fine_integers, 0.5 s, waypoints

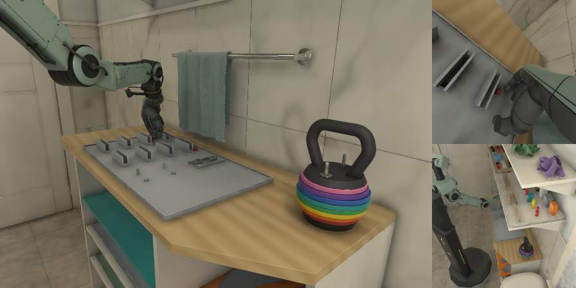R 760 -128 37, -12 -33 -94, 77 56 -30, 44, tips 19 14 143, 19 101 144, 8 53 89, -13 48 80. Base. Camera -331 -515 345, 95 13 -29, 14 -99 1
75966,-12763,3701,13479,27366,-5525,4393,1922,1384,14295,1911,10119,14428,816,5256,8917,-1326,4822,7963,0,0,0

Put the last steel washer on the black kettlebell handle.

74190,-14523,3201,13530,27403,-5686,4300,1915,1386,14294,1960,9723,14507,818,5259,8871,-1327,4805,7939,44,1,9
